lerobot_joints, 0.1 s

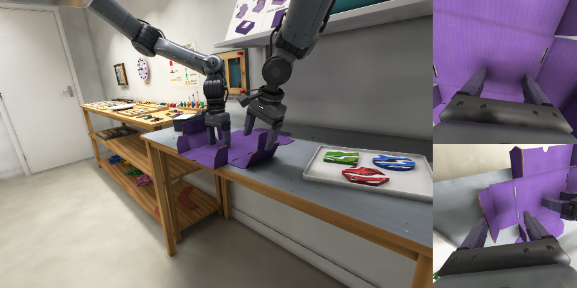R joints 39 49 -72 95 -56 -16 120, 395 -193 878, 1 35 -94, 1 94 35, 77. L joints 52 8 -94 63 -64 -29 140, 417 19 815, 0 0 -100, 0 100 0, 76. Torso joints 665. Base. Camera -107 -612 1083, 60 74 -31, 76 -65 -9
{"right_j1.pos": 38.8, "right_j2.pos": 48.9, "right_j3.pos": -71.5, "right_j4.pos": 95.2, "right_j5.pos": -55.9, "right_j6.pos": -15.6, "right_j7.pos": 120.1, "right_grip.pos": 82, "left_j1.pos": 52.2, "left_j2.pos": 7.5, "left_j3.pos": -93.5, "left_j4.pos": 62.9, "left_j5.pos": -63.7, "left_j6.pos": -28.8, "left_j7.pos": 139.7, "left_grip.pos": 81, "t1.pos": 664.6, "forward.pos": 0.0, "left.pos": 0.0, "turn_left.pos": 0.0}

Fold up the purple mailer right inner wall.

{"right_j1.pos": 37.3, "right_j2.pos": 47.3, "right_j3.pos": -70.4, "right_j4.pos": 94.7, "right_j5.pos": -53.3, "right_j6.pos": -12.2, "right_j7.pos": 119.0, "right_grip.pos": 81, "left_j1.pos": 51.6, "left_j2.pos": 6.9, "left_j3.pos": -94.1, "left_j4.pos": 61.6, "left_j5.pos": -62.4, "left_j6.pos": -28.6, "left_j7.pos": 138.8, "left_grip.pos": 81, "t1.pos": 662.9, "forward.pos": 0.1, "left.pos": 0.1, "turn_left.pos": 0.0}
